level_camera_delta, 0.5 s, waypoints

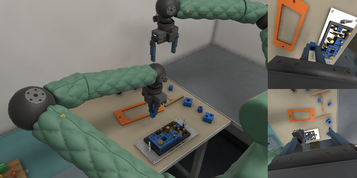R 124 511 909, 0 100 0, 80 0 60, 110. L 79 744 795, -1 100 0, 64 0 -77, 20. Camera 1653, -1 61 79, 100 1 0

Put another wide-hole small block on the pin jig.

R501500500500500500500 L602512492500506499480
